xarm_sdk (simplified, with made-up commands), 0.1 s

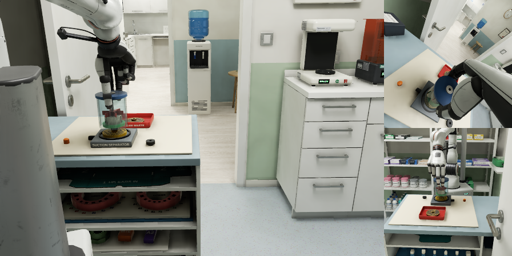R 535 -213 154, -1 1 -100, 96 -27 -1, 85, tips 22 11 176, 33 117 178, 9 117 178, -14 60 79, -31 60 72. Base. Camera -517 -143 397, 90 -29 -32, -31 -95 -1
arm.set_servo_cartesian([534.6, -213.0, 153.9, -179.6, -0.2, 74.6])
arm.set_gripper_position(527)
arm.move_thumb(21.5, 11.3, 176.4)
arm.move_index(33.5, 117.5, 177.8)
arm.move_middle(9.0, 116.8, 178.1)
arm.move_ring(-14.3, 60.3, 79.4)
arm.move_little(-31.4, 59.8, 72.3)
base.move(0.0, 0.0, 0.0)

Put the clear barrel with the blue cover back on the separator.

arm.set_servo_cartesian([534.7, -213.2, 154.3, -179.6, -0.2, 74.6])
arm.set_gripper_position(435)
arm.move_thumb(20.7, 25.4, 175.5)
arm.move_index(32.6, 109.7, 177.2)
arm.move_middle(9.0, 109.9, 176.3)
arm.move_ring(-14.7, 60.6, 79.0)
arm.move_little(-30.8, 59.7, 72.3)
base.move(0.0, -0.1, 0.0)
